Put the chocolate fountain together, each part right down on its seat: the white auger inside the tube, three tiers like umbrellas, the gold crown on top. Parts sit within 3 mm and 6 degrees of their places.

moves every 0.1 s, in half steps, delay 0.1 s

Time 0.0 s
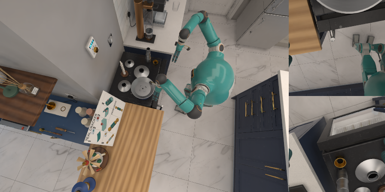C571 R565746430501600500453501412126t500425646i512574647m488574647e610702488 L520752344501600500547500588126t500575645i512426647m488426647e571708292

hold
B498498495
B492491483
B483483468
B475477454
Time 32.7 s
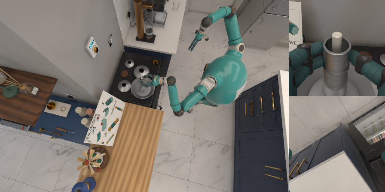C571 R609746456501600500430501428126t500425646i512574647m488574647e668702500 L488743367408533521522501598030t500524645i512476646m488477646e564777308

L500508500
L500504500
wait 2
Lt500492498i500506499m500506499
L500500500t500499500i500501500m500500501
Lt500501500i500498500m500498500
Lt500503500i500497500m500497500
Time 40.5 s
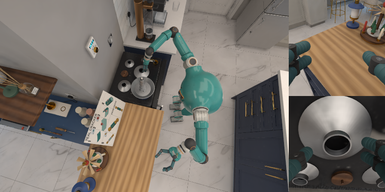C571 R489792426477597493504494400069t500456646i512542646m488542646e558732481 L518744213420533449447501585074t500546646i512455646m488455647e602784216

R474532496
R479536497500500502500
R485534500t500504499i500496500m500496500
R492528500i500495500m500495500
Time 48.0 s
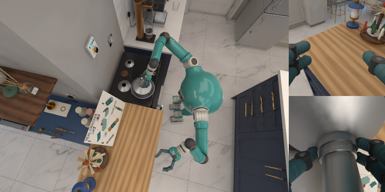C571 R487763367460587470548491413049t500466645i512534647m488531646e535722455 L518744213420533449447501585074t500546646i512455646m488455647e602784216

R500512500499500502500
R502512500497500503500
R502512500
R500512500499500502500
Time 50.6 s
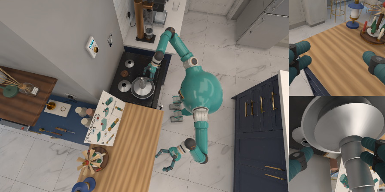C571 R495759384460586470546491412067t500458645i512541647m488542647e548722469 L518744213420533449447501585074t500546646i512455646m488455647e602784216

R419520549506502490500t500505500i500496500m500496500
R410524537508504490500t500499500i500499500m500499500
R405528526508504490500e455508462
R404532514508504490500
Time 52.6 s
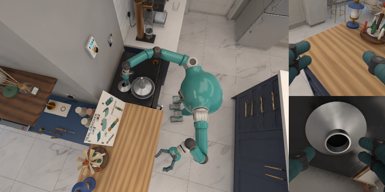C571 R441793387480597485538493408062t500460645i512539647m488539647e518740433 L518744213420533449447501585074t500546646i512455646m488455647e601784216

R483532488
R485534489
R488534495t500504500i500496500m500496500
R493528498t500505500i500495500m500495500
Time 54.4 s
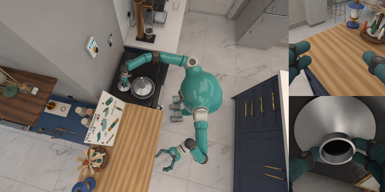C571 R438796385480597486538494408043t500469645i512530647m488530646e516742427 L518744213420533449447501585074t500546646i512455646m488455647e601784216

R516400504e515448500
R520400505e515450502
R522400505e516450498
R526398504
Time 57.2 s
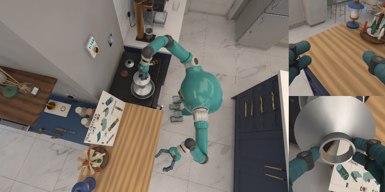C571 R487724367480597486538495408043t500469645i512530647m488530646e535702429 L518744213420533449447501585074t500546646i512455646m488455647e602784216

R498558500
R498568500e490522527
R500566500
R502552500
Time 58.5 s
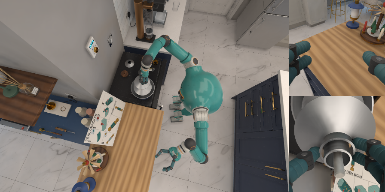C571 R487743367481597487538495408043t500469645i512530647m488530646e532710437 L518744213420533449447501585074t500546646i512455646m488455647e602784216

R500512500
R500512500
R500510500
R500510500
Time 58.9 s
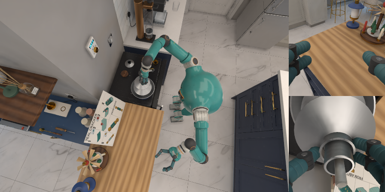C571 R487746367481597487538495408043t500469645i512530647m488530646e532711438 L518744213420533449447501585074t500546646i512455646m488455647e602784216

R500510500
R500512500
R500512500
R500512500
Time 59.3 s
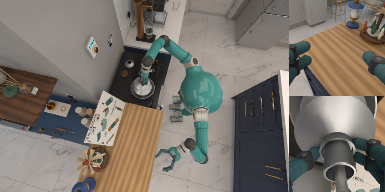C571 R487748367481597487538495408043t500469645i512530647m488530646e531712439 L518744213420533449447501585074t500546646i512455646m488455647e602784216

R500510500
R500510500499500502500
R500510502497500503500
R502510501495500505500e505500513
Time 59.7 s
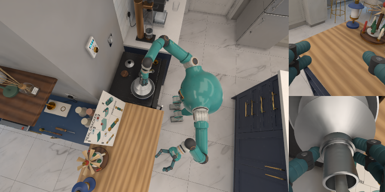C571 R487751367480597486538495408043t500469645i512530647m488530646e531714440 L518744213420533449447501585074t500546646i512455646m488455647e602784216

R502512501496500507500e509500518
R502512500496500507500
R502510501496500507500
R500510500496500507500
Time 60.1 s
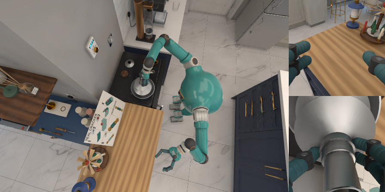C571 R487753367476596483538493408043t500469645i512530647m488530646e532714443 L518744213420533449447501585074t500546646i512455646m488455647e602784216

R500512502496500507500
R500512502
R500510500497500503500
hold
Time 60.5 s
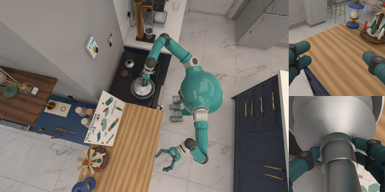C571 R487755367472594481539493408043t500469645i512530647m488530646e533715446 L518744213420533449447501585074t500546646i512455646m488455647e602784216

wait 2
Rt500505499i500496499m500496499
R500498500t500501500i500499500m500500501
Rt500498500i500501500m500502500
Rt500497500i500503500m500503500
R505490503t500496500i500504500m500504500
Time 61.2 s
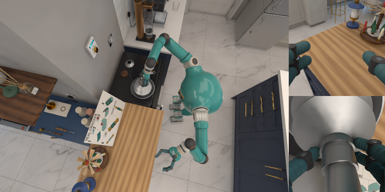C571 R487756367471594480539492408046t500468645i512531647m488531647e533716447 L518744213420533449447501585074t500546646i512455646m488455647e602784216

R508480506t500492500i500508500m500508500
R512466507i500508500
R517458510i500506500
R531460515502502500500
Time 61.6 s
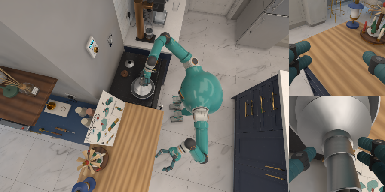C571 R489751368471593479539492408060t500460645i512538647m488538647e534715447 L518744213420533449447501585074t500546646i512455646m488455647e602784216

R541472523e526482520
R538486536500504498500m500501500e529490534
R530500552500506498500t500504500i500496500m500496500
R512516571501506498500t500503500i500497500m500497500
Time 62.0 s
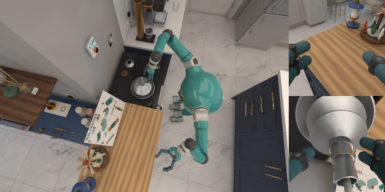C571 R496745375471594481536492407063t500459645i512540647m488539647e539711452 L518744213420533449447501585074t500546646i512455646m488455647e602784216

R495530586501506498500t500503500i500497500m500497500
R480536592501508496500t500503500i500498500m500498500
R469538592501510496500t500507499i500495499m500495499e533528551
R463540590501510496500t500502500i500498500m500498500
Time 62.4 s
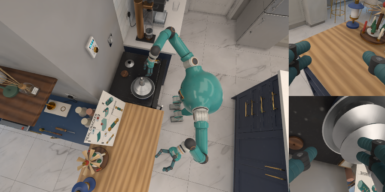C571 R495752393472594483531492405056t500463645i512537647m488536647e546717464 L518744213420533449447501585074t500546646i512455646m488455647e602784216

R460540586501510498500t500499500m500501500
R455542585501512498500i500501500m500502500
R451544584501512498500
R451544582503512497500
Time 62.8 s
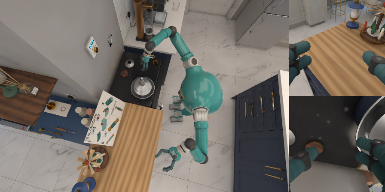C571 R486761412473595485523491403054t500464645i512535647m488535647e551723473 L518744213420533449447501585074t500546646i512455646m488455647e602784216

R448544581503510497500e505516511
R448544579501510498500e500514506
R448546579501510498500e497516505
R447548577501510498500
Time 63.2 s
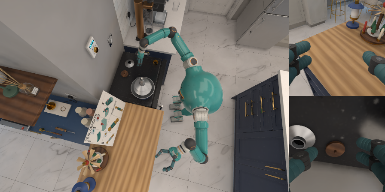C571 R475770429474596488515492402055t500464645i512535646m488536646e552727475 L518744213420533449447501585074t500546646i512455646m488455647e602784216

R447548575501510498500
R446552573501510498500
R447556569501508498500
R452558555502508500500
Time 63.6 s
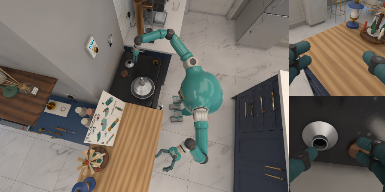C571 R463781446476597491508492401055t500464645i512535646m488536646e549732475 L518744213420533449447501585074t500546646i512455646m488455647e602784216

R458556539502506500500
R470544522
R481528507
R492514500
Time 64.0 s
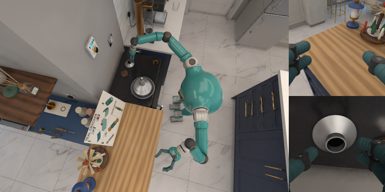C571 R455792453477597492505493400055t500464645i512535646m488536646e543737472 L518744213420533449447501585074t500546646i512455646m488455647e602784216

hold
hold
hold
R494506500
R487512499500502500500
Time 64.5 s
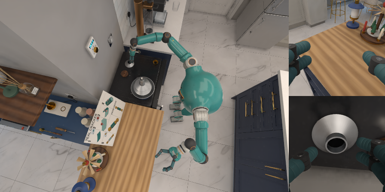C571 R455793453477597492505493400055t500464645i512535646m488536646e542738472 L518744213420533449447501585074t500546646i512455646m488455647e602784216

R481524497e484506484
R477532498e479508483
R479536499
R485536500t500504500i500496500m500496500
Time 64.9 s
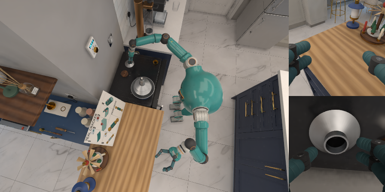C571 R450799453477597492504493400055t500464645i512535646m488536646e538741468 L518745213420533449447501585074t500546646i512455646m488455647e602784216

R491526498t500505500i500495500m500495500
R498520499
R500510500t500505500i500495500m500495500
Rt500505500i500495500m500495500
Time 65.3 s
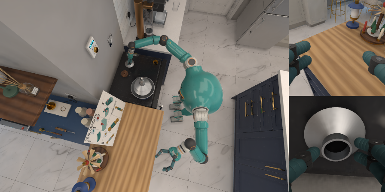C571 R449804453477597492504493400047t500468645i512532646m488532647e537743467 L518744213420533449447501585074t500546646i512455646m488455647e602784216

Ri500495500m500495500
Rt500505500i500495500m500495500
Rt500499500i500499500m500499500
Rt500504499i500498499m500498499
Rt500507498i500495499m500495499
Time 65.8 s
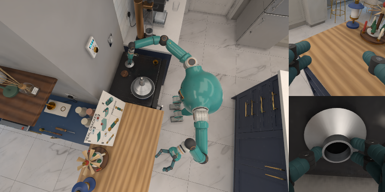C571 R449804453477597492504493400039t500471646i512527647m488528647e537743467 L518744213420533449447501585074t500546646i512455646m488455647e602784216

Rt500511497i500493498m500493498
R500488500
R501474498i500493499m500493499
R505452486500498500500
R511436470500496500500
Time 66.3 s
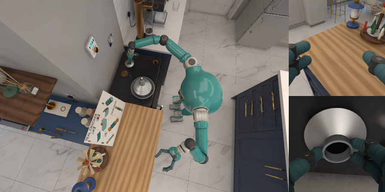C571 R449802452477597492504493400037t500473645i512526646m488527646e537742467 L518744213420533449447501585074t500546646i512455646m488455647e602784216

R519424452500494500500i500493498
R526422438500494500500e509460496
R530424431500492500500e511460495
R530424431500492500500e506462490
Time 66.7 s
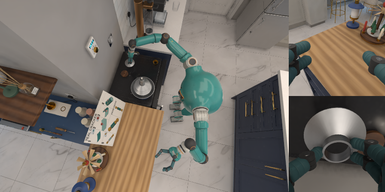C571 R453785441476597491509493401036t500473645i512526646m488527647e539733467 L518744213420533449447501585074t500546646i512455646m488455647e602784216

R528422431500492500500
R529422433500492498500
R529422433500490498500
R529422435500490500500
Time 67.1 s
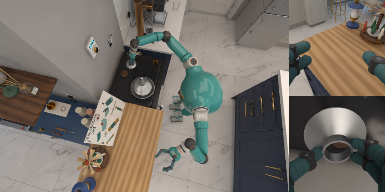C571 R459770428477597490514494401036t500473645i512526646m488527647e539728464 L518744213420533449447501585074t500546646i512455646m488455647e602784216

R529420435500490500500
R529418435500490498500e496462466
R530418437500490498500e495460462
R530420437500490500500e494460460
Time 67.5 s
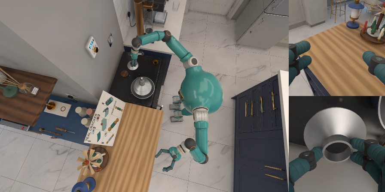C571 R465752414478597489521494403036t500473645i512526646m488527647e538720458 L518744213420533449447501585074t500546646i512455646m488455647e602784216

R529422435500490500500e495462456
R531424433500490500500e494464452
R533426428500492500500e495462448
R535430425500492500500e499460445
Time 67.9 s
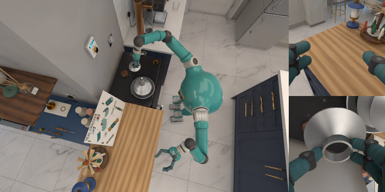C571 R471735400479597487529494404036t500473645i512526646m488527647e537712449 L518745213420533449447501585074t500546646i512455646m488455647e602784216

R536440421500492500500e498464441
R539452416500492500500e498470443
R539468416500494500500e500476451
R535488419498494500500e498484459
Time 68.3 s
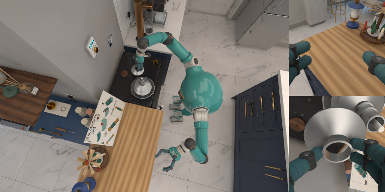C571 R479722383480597486534494406036t500473645i512526646m488527647e536704437 L518744213420533449447501585074t500546646i512455646m488455647e602784216

R529512433498494499500e496496476
R521528451
R512542474500498500500
R506550490
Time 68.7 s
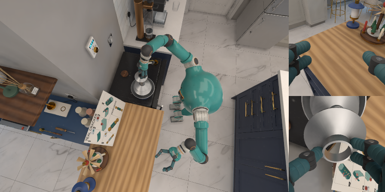C571 R486723368480597485537493407036t500473645i512526646m488527647e536703431 L518744213420533449447501585074t500546646i512455646m488455647e602784216

R502544500
R500532500
R500516500
hold
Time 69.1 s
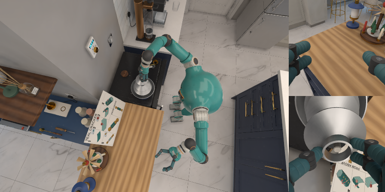C571 R487733367480597485538493408036t500473645i512526646m488527647e534706434 L518744213420533449447501585074t500546646i512455646m488455647e602784216

R500500500
hold
Rm500492498
R500504500498500500500
R500508502
R499510502499500502500
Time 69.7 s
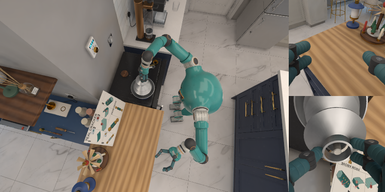C571 R487734367480597485538493408036t500473645i512526646m488527647e534707435 L518744213420533449447501585074t500546646i512455646m488455647e602784216

R498510500
R500510500
R500510500
R500510500
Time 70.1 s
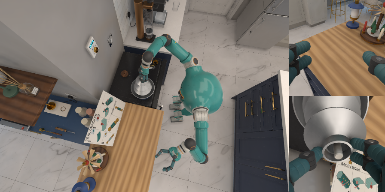C571 R487736367479596484538493408036t500473645i512526646m488526647e534708437 L518744213420533449447501585074t500546646i512455646m488455647e602784216

R500512500
R500512500
R500510500
R500510500e503500505
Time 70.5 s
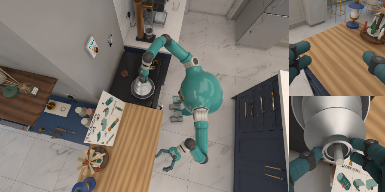C571 R487738367479596484538493408036t500473645i512526646m488526647e533709438 L518744213420533449447501585074t500546646i512455646m488455647e602784216

R499510502e503500505
R500510500e501502506
R500510500
R500510500
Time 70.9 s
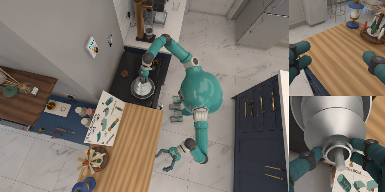C571 R487741367479596484538493408036t500473645i512526646m488526647e533709438 L518744213420533449447501585074t500546646i512455646m488455647e602784216

R498512500
R498510500
R500510500
R500510500
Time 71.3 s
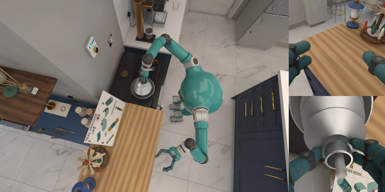C571 R486743367479597484538493408036t500473645i512526646m488526647e533710439 L518744213420533449447501585074t500546646i512455646m488455647e602784216

R500510500
hold
hold
hold
